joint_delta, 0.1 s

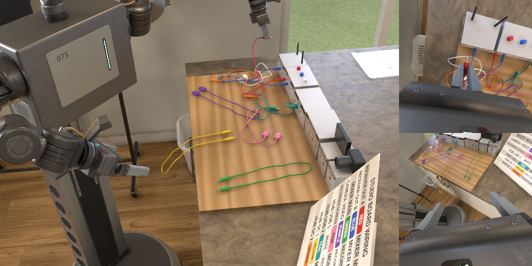R joints -50 130 43 130 -14 18 88, 432 -144 358, 5 75 -66, 100 -6 0, 110. L joints 72 107 -88 62 -64 11 -87, 181 876 203, 19 17 -97, 68 -74 0, 11. Torso joints 914. Base. Camera 1078 -603 1028, -52 59 -62, 77 63 -6

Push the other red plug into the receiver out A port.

R501500500500500500501500 L544471385468572524515497 B500500500
